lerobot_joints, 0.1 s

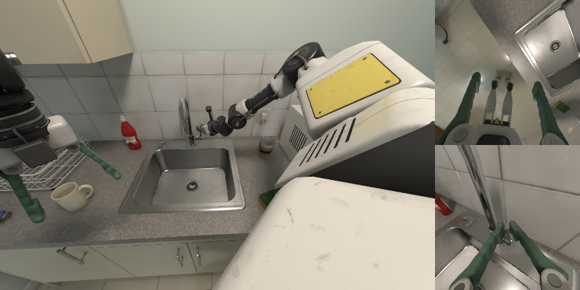R joints -38 126 21 98 3 -36 121, 744 -549 134, 87 -18 -46, -15 -98 10, 10. L joints 149 0 -101 84 -84 35 172, 514 -2 308, 0 0 -100, 0 -100 0, 124. Torso joints 488. Camera 163 -64 587, 53 -58 -62, -74 -67 0
{"right_j1.pos": -38.4, "right_j2.pos": 125.6, "right_j3.pos": 21.3, "right_j4.pos": 98.1, "right_j5.pos": 2.8, "right_j6.pos": -36.3, "right_j7.pos": 121.5, "right_grip.pos": 8, "left_j1.pos": 148.6, "left_j2.pos": -0.4, "left_j3.pos": -100.6, "left_j4.pos": 83.5, "left_j5.pos": -83.7, "left_j6.pos": 35.1, "left_j7.pos": 172.4, "left_grip.pos": 100, "t1.pos": 488.0}

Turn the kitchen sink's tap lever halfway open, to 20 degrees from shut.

{"right_j1.pos": -40.7, "right_j2.pos": 126.4, "right_j3.pos": 19.5, "right_j4.pos": 100.1, "right_j5.pos": 10.6, "right_j6.pos": -42.9, "right_j7.pos": 115.8, "right_grip.pos": 0, "left_j1.pos": 148.6, "left_j2.pos": -0.2, "left_j3.pos": -100.5, "left_j4.pos": 83.7, "left_j5.pos": -83.7, "left_j6.pos": 35.1, "left_j7.pos": 172.5, "left_grip.pos": 100, "t1.pos": 487.9}
